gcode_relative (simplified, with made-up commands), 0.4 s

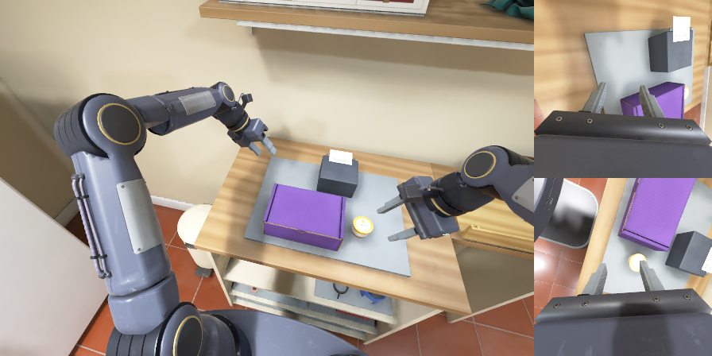R 383 -180 192, 10 34 -93, 89 39 24, 53. L 597 162 145, 17 -51 -84, -26 -85 46, 53. Base. Camera 48 19 662, 64 16 -75, 24 -97 0

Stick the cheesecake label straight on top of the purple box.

T1 G91 G1 X0.0 Y0.2 Z0.3 A0.0 B0.2 C-0.2 S53.2
T2 G91 G1 X67.6 Y43.1 Z-8.0 A-11.8 B13.3 C17.8 S53.3
